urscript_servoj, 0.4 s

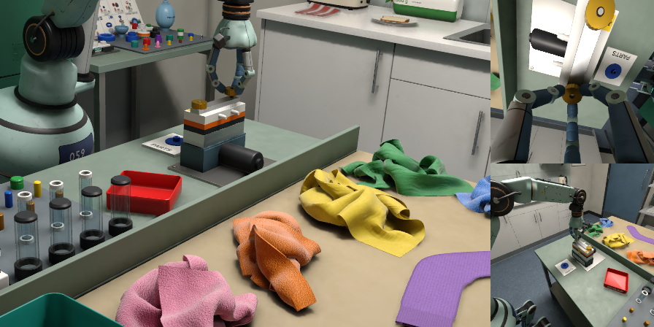R joints 12 21 73 2 74 -167, 531 -107 163, 1 0 -100, -91 42 -1, 25, tips 0 -21 145, 19 10 146, -17 10 146. Torso joints 148. Base. Camera 1171 -1480 570, -37 86 -36, 91 42 6
servoj([0.2062, 0.3716, 1.2720, 0.0409, 1.2951, -2.9183])
rq_move(210)
set_thumb([0.000, -0.021, 0.145])
set_index([0.019, 0.010, 0.146])
set_middle([-0.017, 0.010, 0.146])
set_torso([0.148])
set_base([0.000, 0.000, 0.0000])

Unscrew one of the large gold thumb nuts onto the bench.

servoj([0.2088, 0.3672, 1.2605, 0.0425, 1.3085, -2.9220])
rq_move(236)
set_thumb([0.000, -0.013, 0.142])
set_index([0.006, 0.003, 0.140])
set_middle([-0.004, 0.004, 0.140])
set_base([0.000, 0.000, -0.0001])
